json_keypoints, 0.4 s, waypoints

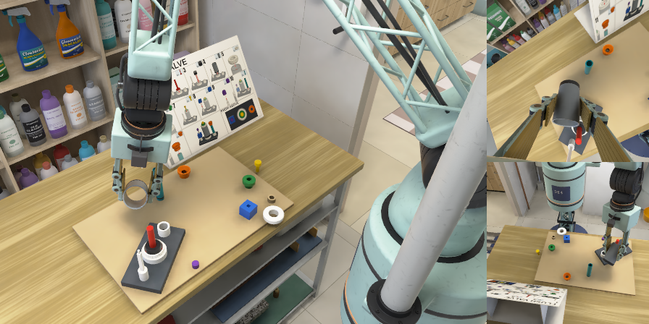R 595 343 163, 23 7 -97, -59 -78 -20, 56. Camera -122 676 946, 53 -52 -67, -68 -74 3
{"arm": {"points": [566.5, 334.7, 278.9, 617.0, 372.8, 170.2, 572.1, 313.7, 155.0]}}

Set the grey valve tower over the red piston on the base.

{"arm": {"points": [551.6, 312.2, 301.7, 585.9, 367.8, 195.5, 529.0, 335.0, 181.2]}}
